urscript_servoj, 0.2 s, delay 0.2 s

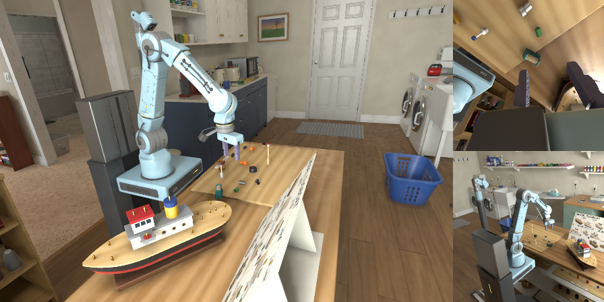R joints 13 14 9 120 -17 53 -81, 455 -39 1012, 1 0 -100, 90 -43 1, 53. Torso joints 506. Base. Camera 840 -836 1390, -40 83 -39, 91 41 -6
servoj([0.2339, 0.2469, 0.1564, 2.0977, -0.2919, 0.9179, -1.4150])
rq_move(69)
set_torso([0.506])
set_base([0.000, 0.000, 0.0000])

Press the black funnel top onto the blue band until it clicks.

servoj([0.0294, 0.3343, 0.1963, 2.1149, -0.3126, 0.7987, -1.1187])
